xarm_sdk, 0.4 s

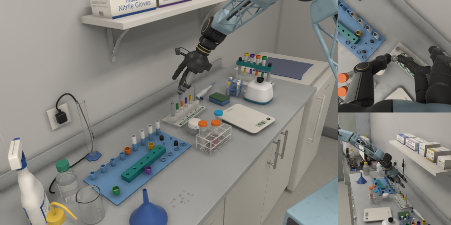R 816 121 1089, 27 41 -87, 84 -54 1, 12, tips 0 -20 175, 30 96 176, 0 15 178, -30 102 173. Base. Camera -105 710 1592, 76 -43 -50, -52 -85 -5
arm.set_servo_cartesian([816.3, 121.3, 1088.5, 179.5, -29.8, 57.7])
arm.set_gripper_position(65)
arm.move_thumb(0.0, -19.6, 175.2)
arm.move_index(30.3, 96.2, 175.6)
arm.move_middle(0.0, 15.3, 177.7)
arm.move_ring(-30.3, 102.3, 173.1)
base.move(0.0, 0.0, 0.0)

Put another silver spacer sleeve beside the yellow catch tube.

arm.set_servo_cartesian([878.7, 26.1, 1123.2, 178.5, -30.2, 61.0])
arm.set_gripper_position(0)
arm.move_thumb(0.0, -12.1, 172.5)
arm.move_index(30.3, 95.3, 175.9)
arm.move_middle(0.0, 2.3, 171.9)
arm.move_ring(-30.3, 98.3, 175.1)
base.move(0.1, 0.0, 0.0)
